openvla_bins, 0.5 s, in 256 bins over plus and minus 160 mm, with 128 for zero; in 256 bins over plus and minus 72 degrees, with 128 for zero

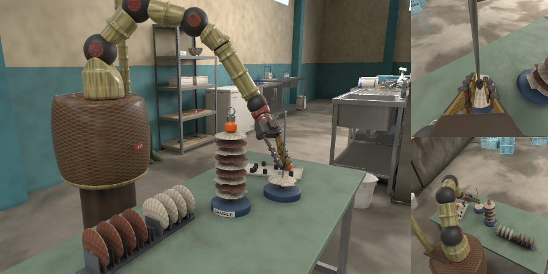R 290 93 1115, 26 84 -48, -93 9 -35, 19. Base. Camera 490, -2 -97 -24

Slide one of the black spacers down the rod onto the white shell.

128 146 132 128 127 128 58 128 128 128
